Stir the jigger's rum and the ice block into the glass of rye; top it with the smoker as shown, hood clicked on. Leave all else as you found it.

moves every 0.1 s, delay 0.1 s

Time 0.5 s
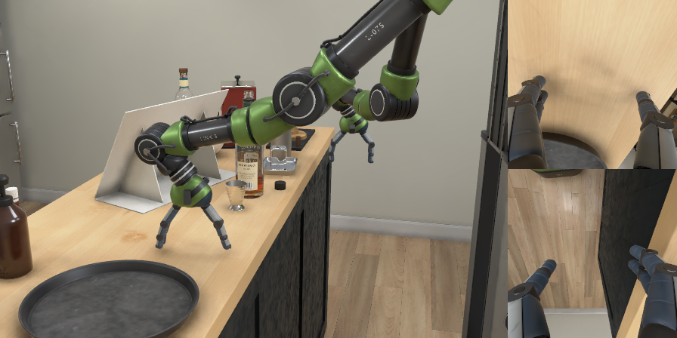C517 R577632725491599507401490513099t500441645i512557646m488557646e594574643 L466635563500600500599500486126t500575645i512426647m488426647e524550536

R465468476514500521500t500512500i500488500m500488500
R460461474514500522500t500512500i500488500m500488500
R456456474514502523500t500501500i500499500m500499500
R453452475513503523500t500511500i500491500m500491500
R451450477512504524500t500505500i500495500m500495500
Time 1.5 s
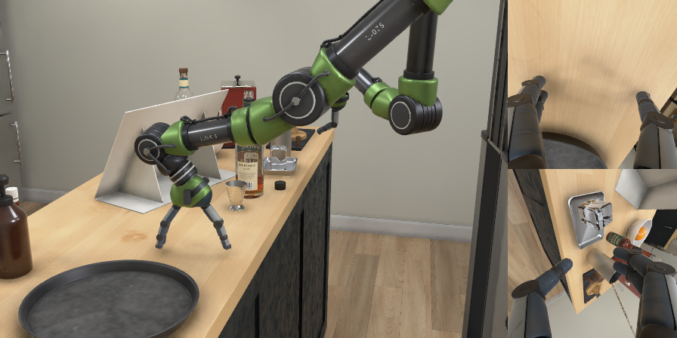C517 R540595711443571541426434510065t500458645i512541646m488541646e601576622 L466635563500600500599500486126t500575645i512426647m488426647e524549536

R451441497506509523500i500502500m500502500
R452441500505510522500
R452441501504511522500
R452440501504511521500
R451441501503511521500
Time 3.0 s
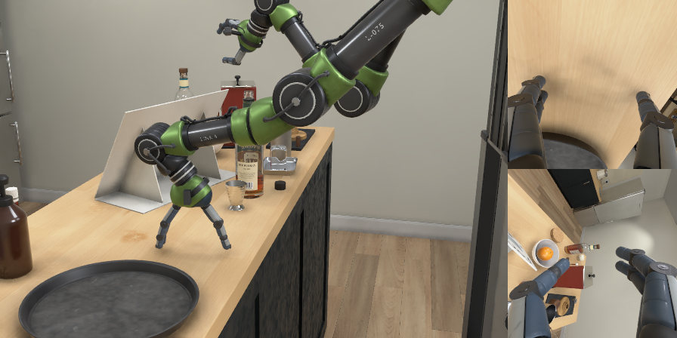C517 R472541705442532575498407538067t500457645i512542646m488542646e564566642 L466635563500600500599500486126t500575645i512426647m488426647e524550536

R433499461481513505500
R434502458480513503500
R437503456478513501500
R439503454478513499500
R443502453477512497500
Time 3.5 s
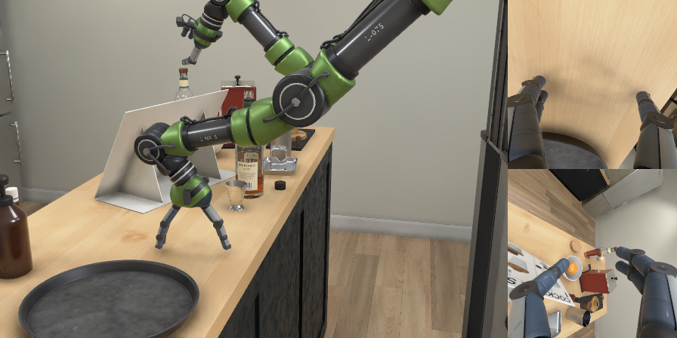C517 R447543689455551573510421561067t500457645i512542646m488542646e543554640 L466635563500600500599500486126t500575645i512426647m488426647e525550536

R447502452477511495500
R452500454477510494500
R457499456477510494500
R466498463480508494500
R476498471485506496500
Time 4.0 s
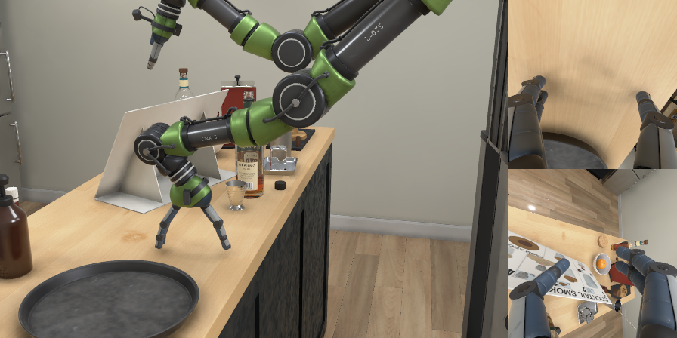C517 R429544673469574560514441579067t500457645i512542646m488542646e525535638 L465635563500600500599500486126t500575645i512426647m488426647e525550536

R486499481490503497500
R493499490
hold
hold
hold
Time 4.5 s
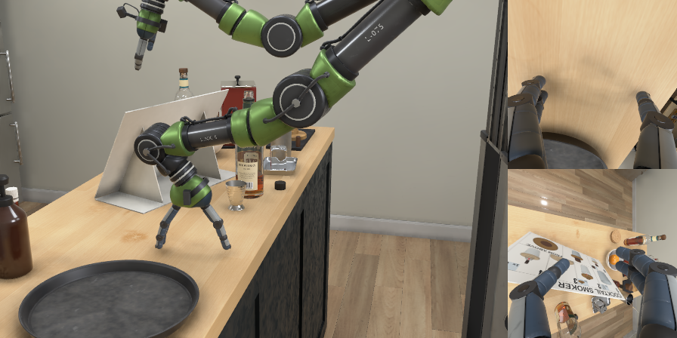C517 R426544669472578556515446583067t500457645i512542646m488542646e521529638 L466635563500600500599500486126t500575645i512426647m488426647e525550536

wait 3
R503498499
hold
R503498499
R503498499
hold
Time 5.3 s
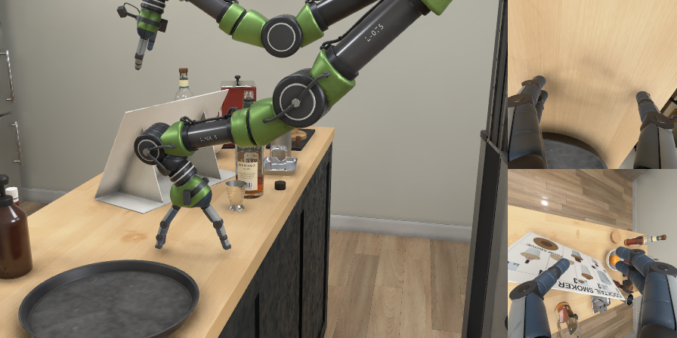C517 R426543669471578556515446583067t500457645i512542646m488542646e521529638 L466635563500600500599500486126t500575645i512426647m488426647e525550536

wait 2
R505500504500502501500 L499497503502499501500t500495500i500505500m500505500
R510501510500503501500 L495494508504497501500t500488500i500512500m500512500
R519502522499506503500 L487490518509494502500t500488500i500512500m500512500
R527503533499509504500 L481486527513491503500t500489500i500511500m500511500
R536505544499512505500 L479483536518488504500t500489500i500511500m500511500
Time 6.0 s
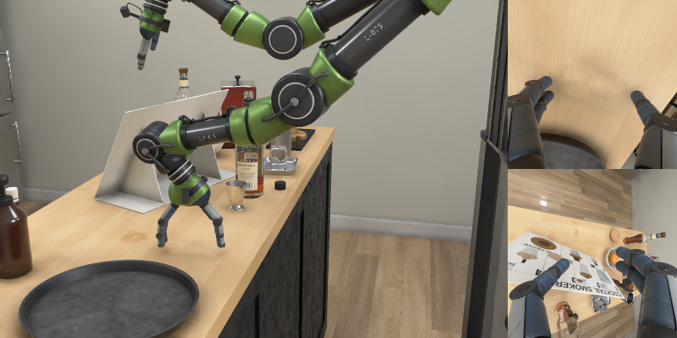C517 R429544673472578557519447582067t500457645i512542646m488542646e524533640 L463634566499600505599501490108t500563646i512438647m488438647e522548537

R543506551499514506500 L482482541521487504500t500489500i500511500m500511500
R547506555498514507500 L491482542523488503500t500489500i500511500m500511500
R549506556498515507500 L501484542524489503500t500489500i500511500m500511500
R550505555498515507500 L514487541524490502500t500497500i500502500m500502500
R551505555499515506500 L523488541525490503500t500485498i500511499m500511499
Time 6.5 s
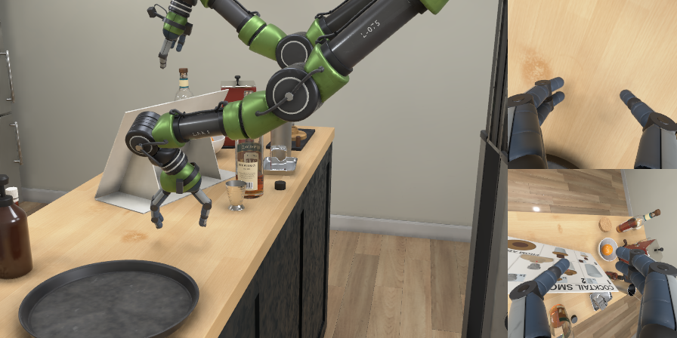C517 R448547695477577560540452578067t500457645i512542646m488542646e535544649 L458627584492594534599506508075t500547646i512455647m488455647e525550535

R551504554499515506500 L532490540525491503500t500499500i500501500m500501500
R552505554499514506500 L539490540526491503500t500486498i500512499m500512499
R552505553499514506500 L544490539526492504500t500503500i500499500m500499500
R553504553499514506500 L547490539526491504500
R553504552498515506500 L549490539525491504500
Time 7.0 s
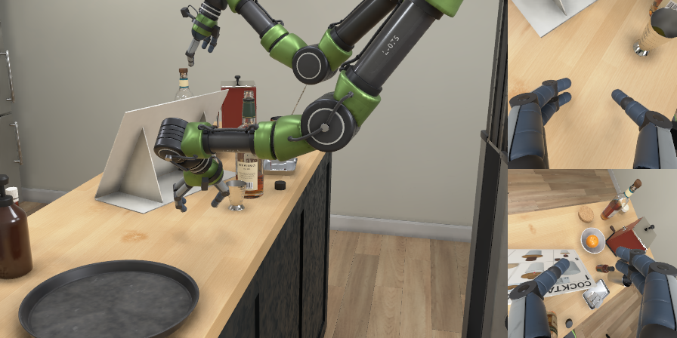C517 R468549716482576562558457569067t500457645i512542646m488542646e547551657 L472623601482577561597505522063t500540645i512460646m488460646e544565530

R553504552498515506500 L551489539525491504500
R553503552499515506500 L549489537523491504500
R554504551499514506500 L546489534522491504500
R554503551499514506500 L537491526517492504500
R554503551499514506500 L527493518513494503500
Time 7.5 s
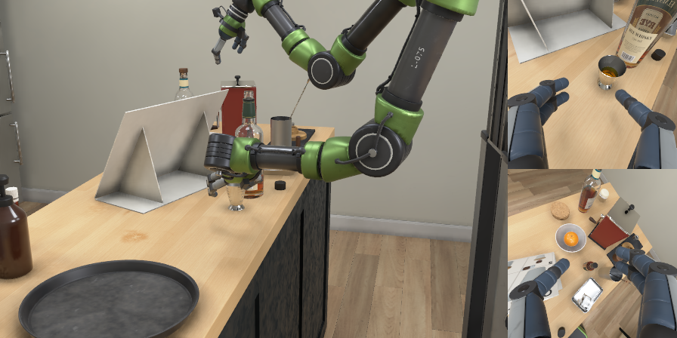C517 R486551735487576563572463559067t500457645i512542646m488542646e558555664 L489619615472557577594501534068t500543645i512458646m488458646e565573525

R554503551499514506500 L516495510
R555503550499514506500
R555503550499514507500
R556503550500514507500
R556503549500514507500
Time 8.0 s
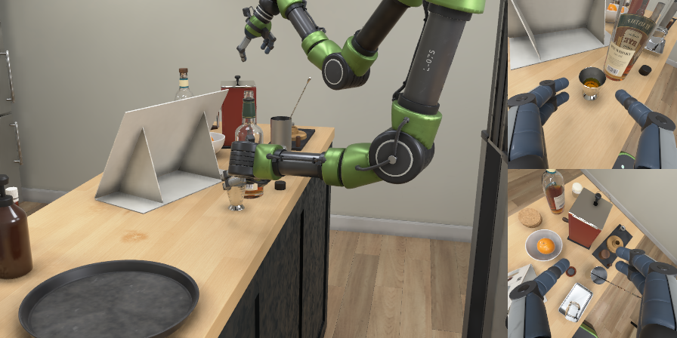C517 R510552757493577564586472543067t500457645i512542646m488542646e568556671 L494618619467550580593500538068t500543645i512458646m488458646e569574523

R557503549500514506500
R557503549500515507500
R557502549500515507500
R557503548500514507500
R557502548500514507500
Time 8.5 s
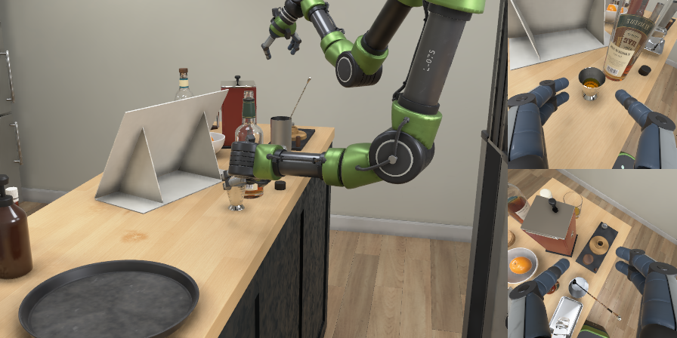C517 R529554774498577564594480527067t500457645i512542646m488542646e578555678 L494618619468550580593500537068t500543645i512458646m488458646e569574523

R558503548500514507500
R557502547500514507500
R555502544500513506500
R550502539500512506500
R540501530500510505500
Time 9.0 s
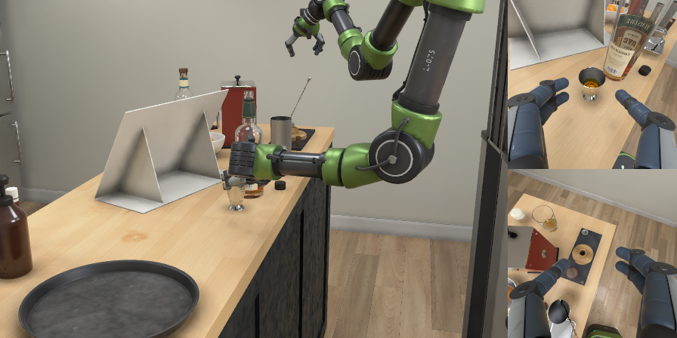C517 R551556793503577564599489510067t500457645i512542646m488542646e587551685 L494618619468550580593500537068t500543645i512458646m488458646e569574523

R528500520
R516499511500504502500
hold
hold
R502499499
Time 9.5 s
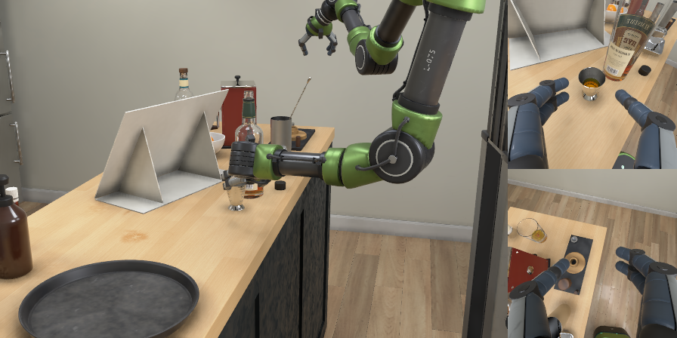C517 R560556800504578563600493502067t500457645i512542646m488542646e589549688 L494618619468550580593500537068t500543645i512458646m488458646e569574523

hold
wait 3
L502499498
R501498497
hold
L502499498
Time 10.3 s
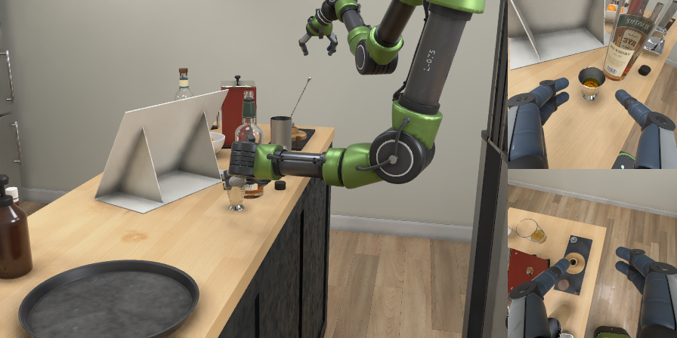C517 R560556800505577563600492502067t500457645i512542646m488542646e589549688 L494618618468550580593500537068t500543645i512458646m488458646e569574523

R501499498
hold
hold
L499502502
L498506506
L495511512
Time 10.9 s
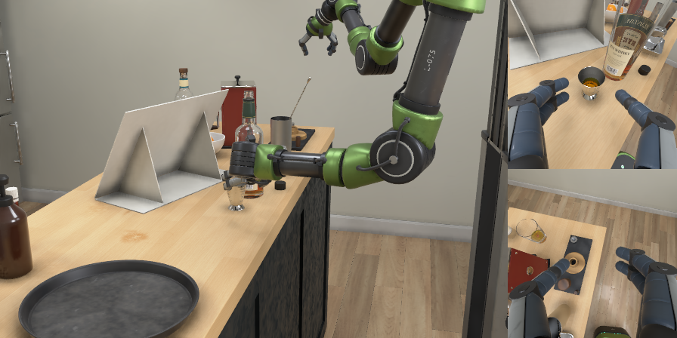C517 R560556799505577563600492502067t500457645i512542646m488542646e589549688 L494619619467550580593500537068t500543645i512458646m488458646e569574523

L494515517
L493516518
L493515516
L494514514
L495513513
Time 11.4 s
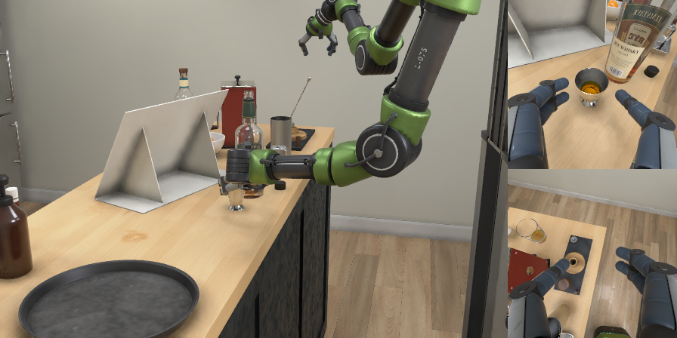C517 R560556800505577563600492502067t500457645i512542646m488542646e589549688 L491625626468550580593500537068t500543645i512458646m488458646e562572528

L496512511
L496509510
L498506506
hold
hold
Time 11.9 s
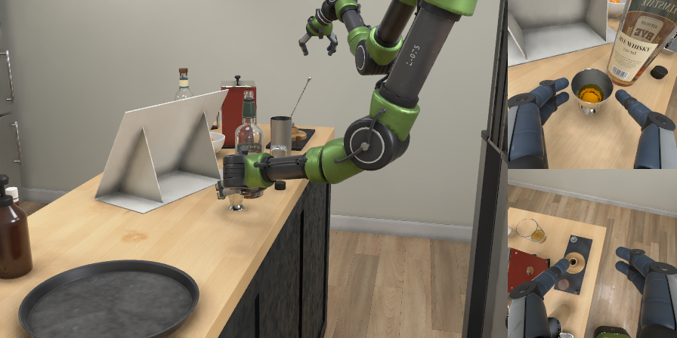C517 R560556800505577563600492502067t500457645i512542646m488542646e589549688 L490628630467550580593500537068t500543645i512458646m488458646e558570532

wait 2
Lt500495500i500505500m500505500
hold
Lt500495500i500505500m500505500
Lt500495500i500505500m500505500
Lt500495500i500505500m500505500
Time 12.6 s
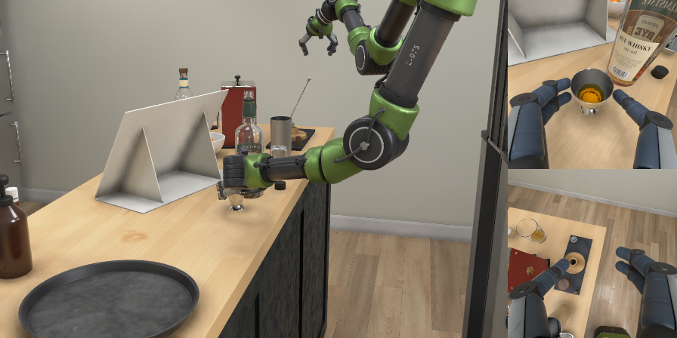C517 R560556800505577563600492502067t500457645i512542646m488542646e589549688 L490628630468550580593500537058t500538645i512463647m488463647e558570532

Lt500495500i500505500m500505500
Lt500495500i500505500m500505500
Lt500495500i500505500m500505500
Lt500501500i500500499m500505500
Lt500501500i500499500m500505500
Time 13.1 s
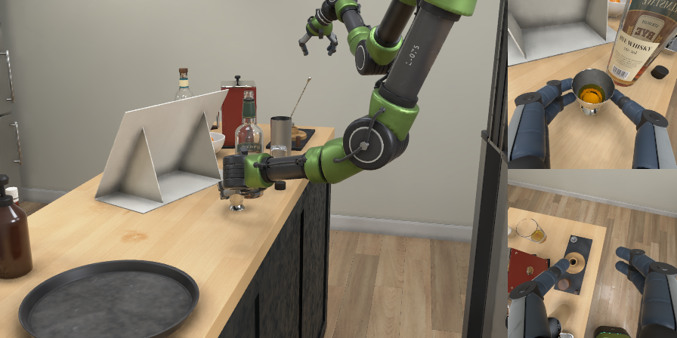C517 R560556800505577563600492502067t500457645i512542646m488542646e589549688 L490628630468550580593500537047t500532645i512467647m488470647e558570532

Lt500499500i500501500m500501500
Lt500494499i500504499m500502499
Lt500489498i500507499m500505499
Lt500488497i500509498m500508498
hold
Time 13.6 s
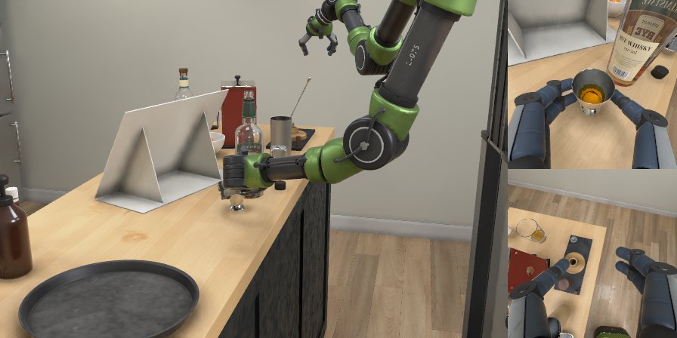C517 R560556800505577563600492502067t500457645i512542646m488542646e589549688 L490628630468550580593500537045t500531645i512468646m488471646e558570532

L501499499i500510499m500509498
hold
hold
R498498494501499500500 L501493499
R493498487501498501500 L501486499
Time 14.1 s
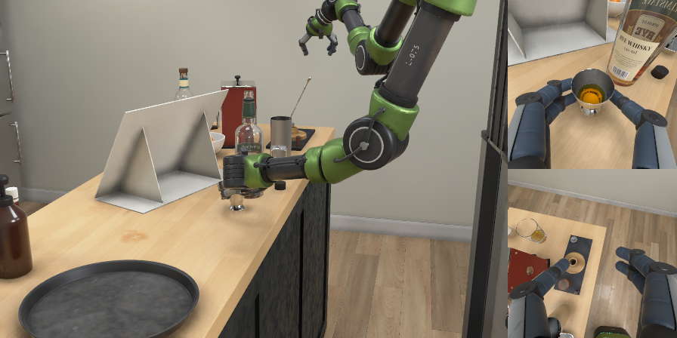C517 R560556800505577563600492502067t500457645i512542646m488542646e589549688 L490628630467550580593500537044t500530645i512468647m488471646e558570532

R485498475502495501500 L503475496
R478497463503493502500 L506468490501498500500
R471497452503491502500 L514471475502494500500
R465496444504490503500 L523480460503490500500
R463496439504489503500 L531490447503486500500
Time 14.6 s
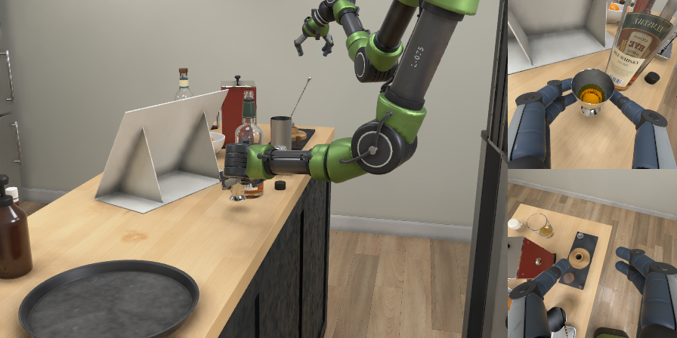C517 R551556786497575566599494511067t500457645i512542646m488542646e588556679 L492619624464549579591499542044t500530645i512468647m488472646e567574525

R462496437504488503500 L536496440504484500500
R463497436504488503500 L539499437504483500500
R462497437504488503500 L540499435503482500500
R462497437504488503500 L540499435502482500500
R462497437503488503500 L540498435501482500500
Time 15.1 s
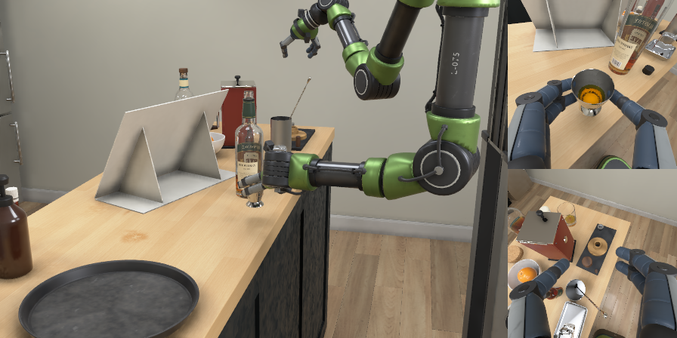C517 R537554765485571569597497524067t500457645i512542646m488542646e586565664 L505618603449547572581497559044t500530645i512468647m488472646e595576508

R463496436503488504500 L540498436501481500500
R463496436503487504500 L541498436500481500500
R464496436504487504500 L542497436499481500500
R464496436504487503500 L541497437498481500500
R464496436504487503500 L539496441497482500500
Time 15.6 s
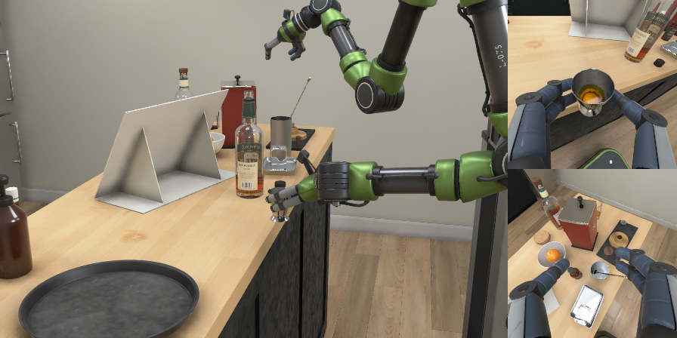C517 R519553738469566569591499541067t500457645i512542646m488542646e586571650 L521618575432547555562497579044t500530645i512468647m488472646e624567496

R464496435504487503500 L535497448497483499500
R464496435503487504500 L528497459497487499500
R465496436503487504500 L520498471498490499500
R465496436503487504500 L511499483
R465496436504487504500
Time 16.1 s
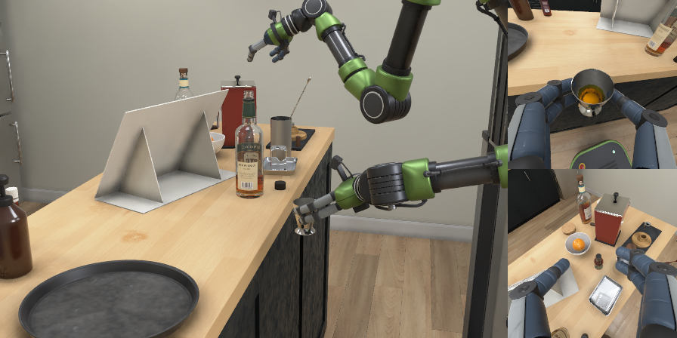C517 R505552714455561565583500556067t500457645i512542646m488542646e587574639 L531617559424550541547500588044t500530645i512468647m488472646e640557495

R465496436504487504500
R466496436503487504500
R468496439503487504500
R472496445503488503500
R478496457502490503500 L501499500
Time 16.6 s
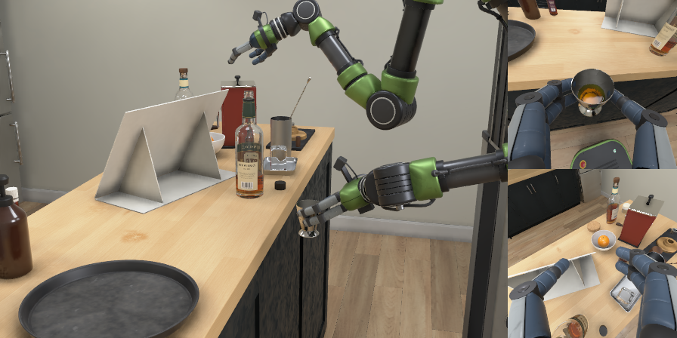C517 R491550690442556560572501569067t500457645i512542646m488542646e589575631 L531617558423550541547500588044t500530645i512468647m488472646e641556495

R485497470502493502500
R492498483 L501499500
hold
hold
hold
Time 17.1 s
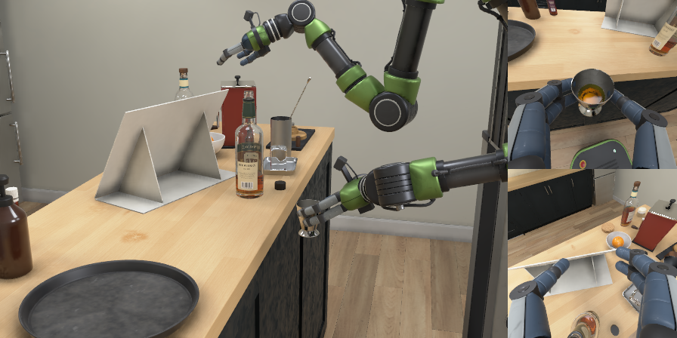C517 R486549682438554557568501573067t500457645i512542646m488542646e589575630 L531617558424550541547500588044t500530645i512468647m488472646e641556495

R501500499
hold
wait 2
R500500500 L500500500
R500500501
hold
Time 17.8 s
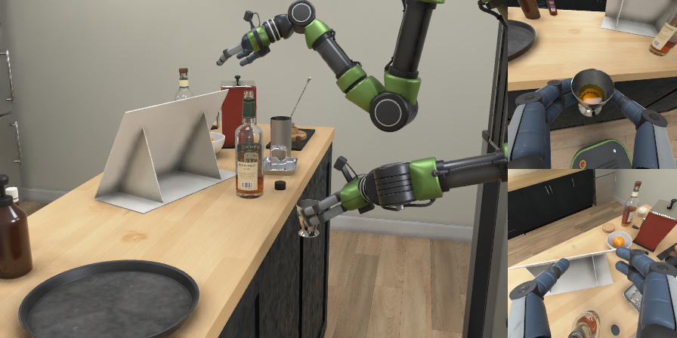C517 R486550682438554557568501573067t500457645i512542646m488542646e589575630 L531617558424550541547500588044t500530645i512468647m488472646e641556495

hold
hold
hold
B501496498
B502488493
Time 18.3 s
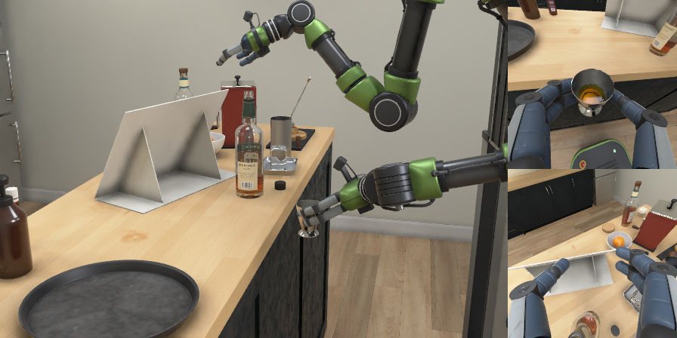C517 R486550683438554557568501573067t500457645i512542646m488542646e589575630 L531617559424550541547499588044t500530645i512468647m488472646e641556495

B503479488
B504470483
B505462478
B506455474
B507449470
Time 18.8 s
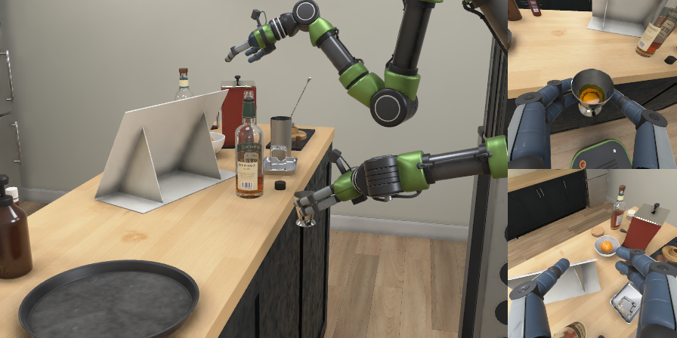C517 R495550708442554561573501569067t500457645i512542646m488542646e594575648 L531617580427550546553499585044t500530645i512468647m488472646e636556509

B508443467
B508438464
B508435463
B508433461
B508432460
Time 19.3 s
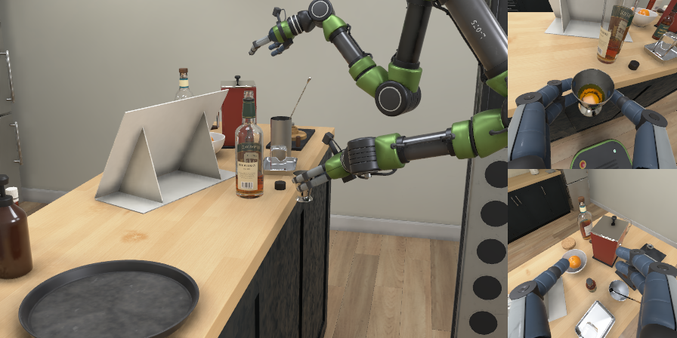C517 R515550754450554568581501559067t500457645i512542646m488542646e606575682 L535617623433550555563499578044t500530645i512468647m488472646e631556540

B508432460
Lt500491498i500510497 B508433462
B508436463
B508440465
B507445467
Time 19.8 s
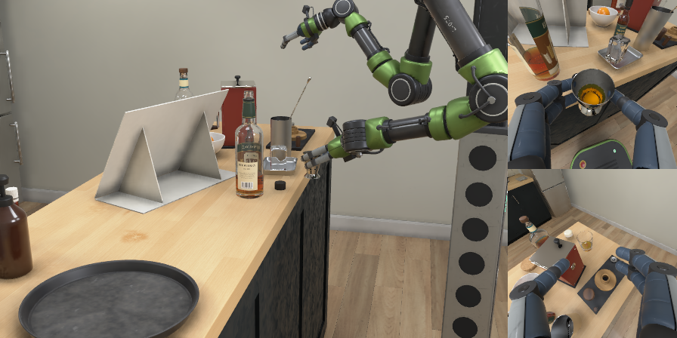C517 R544550800460554574588501547067t500457645i512542646m488542646e624575716 L546617668441550563573500568044t500531645i512468646m488472646e629556572

B507450471
B506457475
B505465480
R500498496500500500500 B504473484
B503481489
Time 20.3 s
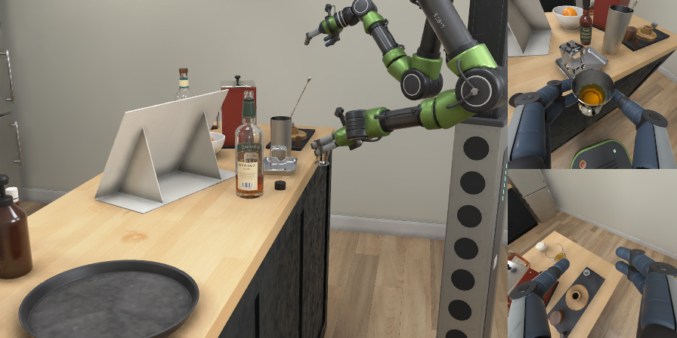C517 R566550828466554577592501539067t500457645i512542646m488542646e638575736 L556617696447550568579500561044t500531645i512468646m488472646e630556592

R499498496 B501490494
B502495497
B505493495
B511485490
B516476484
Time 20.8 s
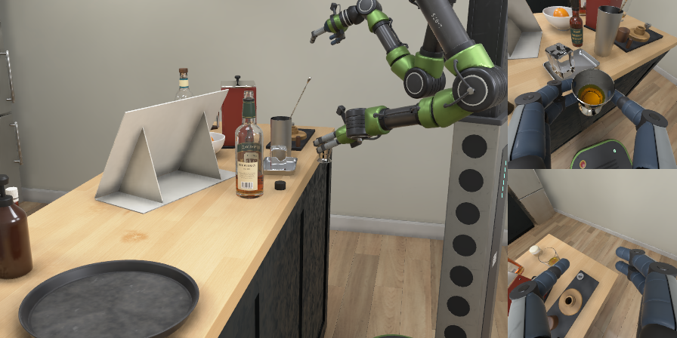C517 R570549833469553579593501537067t500457645i512542646m488542646e640575741 L557617702449550570581499559044t500531645i512468646m488472646e629556597

B521467478
B526460473
B530454469
B533449466
B535445463
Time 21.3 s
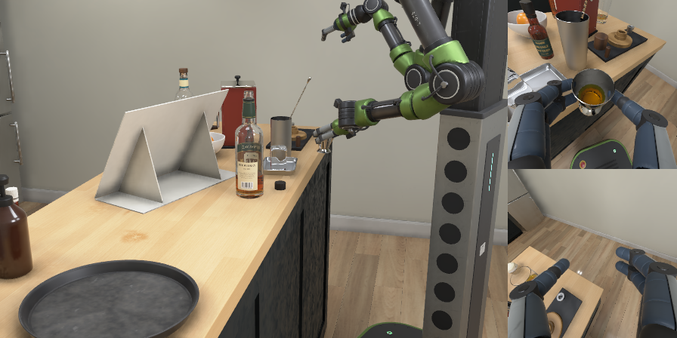C517 R589550868477554581596501527067t500457645i512542646m488542646e648575766 L561617739457550575586500550044t500531645i512468646m488472646e622556623

B537442461
B538440459
B538439458
B538439459
B537441460
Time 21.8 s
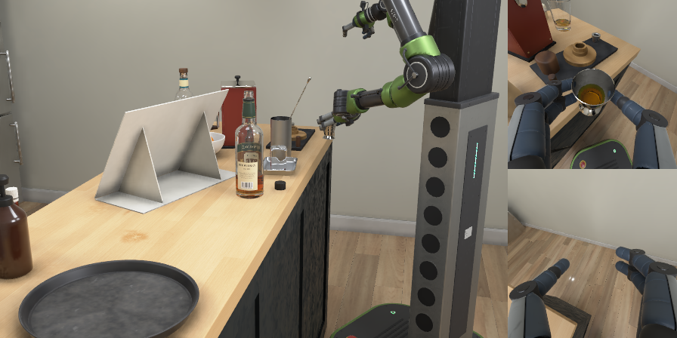C517 R617550906488554583599501514067t500457645i512542646m488542646e663575799 L572617781467550580592500539044t500531645i512468646m488472646e617556662

B536443462
B534447464
B531452468
B527459471
B523466476
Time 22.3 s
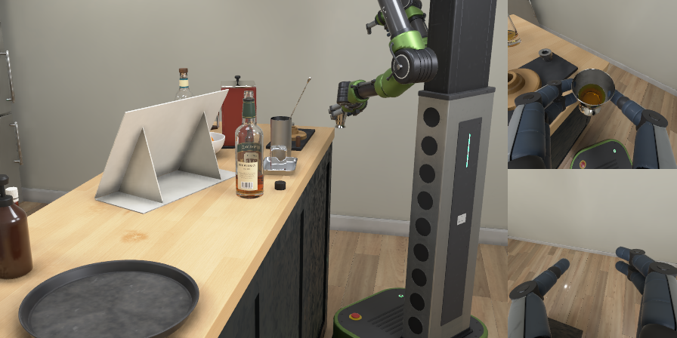C517 R648550938498554584600501501067t500457645i512542646m488542646e680575826 L588617820477550583596500527044t500531645i512468646m488472646e618556696

B518473481
B513480487
B507488492
hold
hold
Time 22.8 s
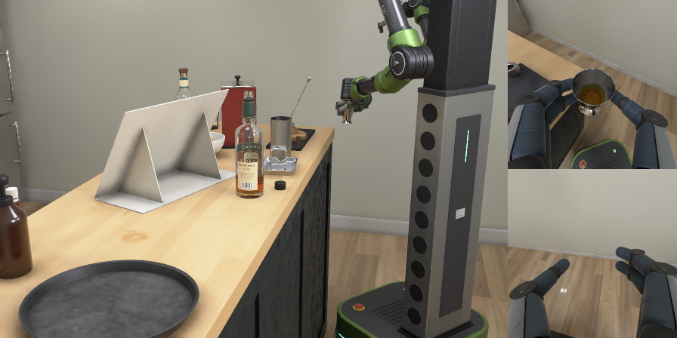C517 R660550947502554584600501497067t500457645i512542646m488542646e687575834 L595617832481550584597500523044t500531645i512468646m488472646e619556707

hold
hold
hold
hold
hold
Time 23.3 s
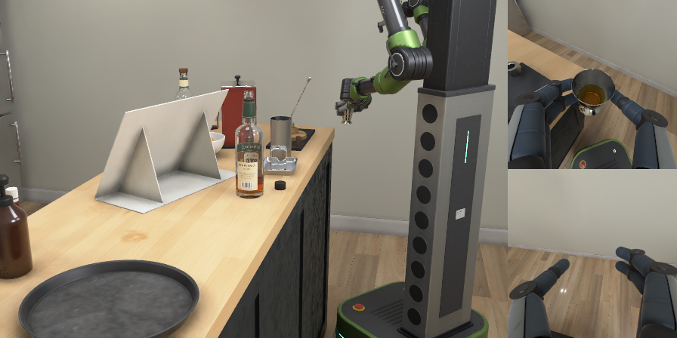C517 R659550947502554584600501497067t500457645i512542646m488542646e687575834 L594617832481550584597500523044t500531645i512468646m488472646e619556707

hold
hold
hold
L495498500500498500500
L489496503499495500500
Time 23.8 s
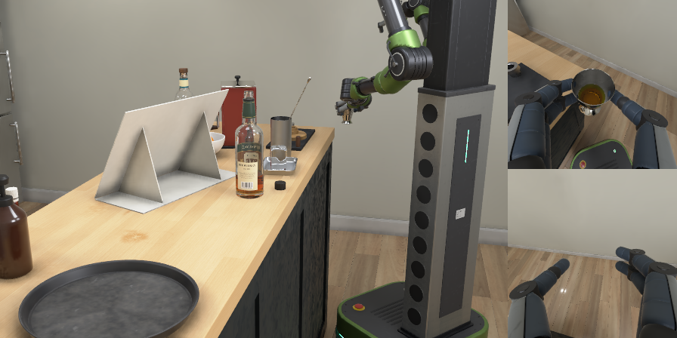C517 R659550947502554584600501497067t500457645i512542646m488542646e687575834 L594617832480550584597500523044t500531645i512468646m488472646e619556707

L478492508498489501500
L468488511497483501500
L459485513497479501500
L453484514497476501500
L450484514498475501500
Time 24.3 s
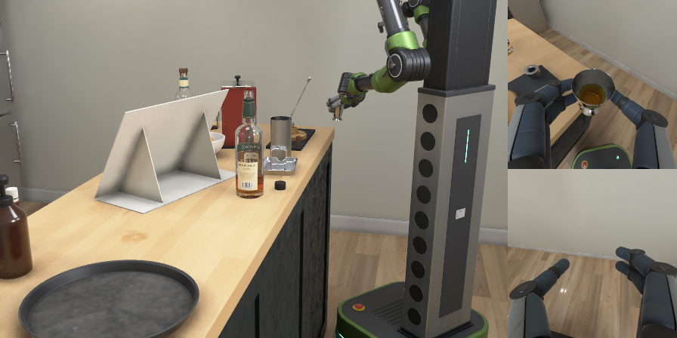C517 R659550947502554584600501497067t500457645i512542646m488542646e687575834 L580612837461553575589502545044t500531645i512468646m488472646e617558709

L448483514499474501500
L447484513499474501500
L446484513500473501500
L445484512500473501500
L444485512501473501500
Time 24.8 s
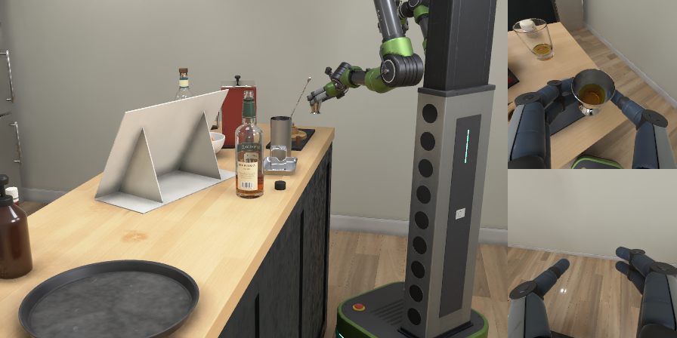C517 R659550947502554584600501497067t500457645i512542646m488542646e687575834 L561607842439554559571503570044t500531645i512469646m488472646e614564717

L444486511501473500500
L444487510500474500500
L445487510500474500500
L446487509500473501500
L448488509501473501500
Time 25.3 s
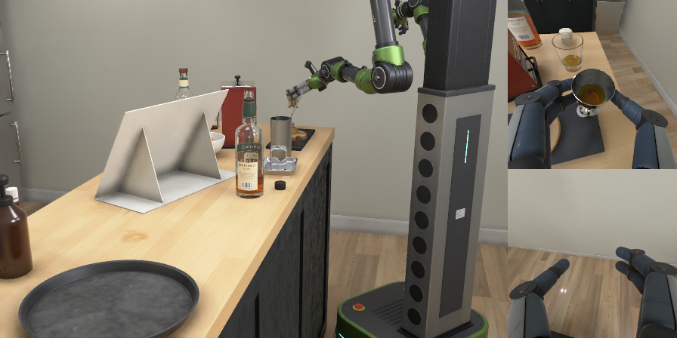C517 R659550947502554584600501497067t500457645i512542646m488542646e687575834 L537602846422553532540503592044t500531645i512469646m488472646e609571731

L450488509501473502500
L452489509502473502500
L454489508502473502500
L456489508502474502500
L460490508502475502500
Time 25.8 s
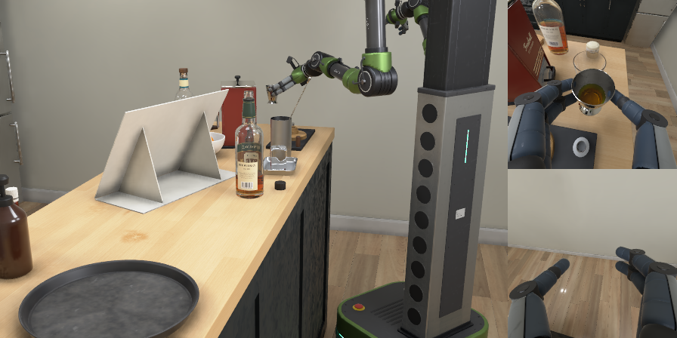C517 R659550947502554584600501497067t500457645i512542646m488542646e687575834 L519598850414551504506501600044t500531645i512469646m488472646e601576749

L467492506501479502500
L476494505501484502500
L486496502501490501500
hold
L498498499
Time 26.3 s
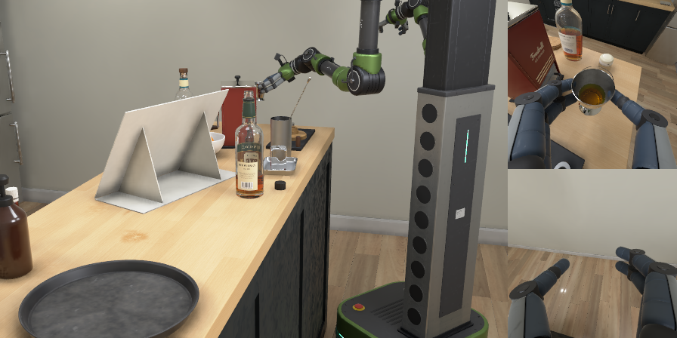C517 R659550947502554584600501497067t500457645i512542646m488542646e687575834 L511596851414550490488500599044t500531645i512469646m488472646e596576761

hold
hold
hold
L496499500500500496500
L492497500501500492500
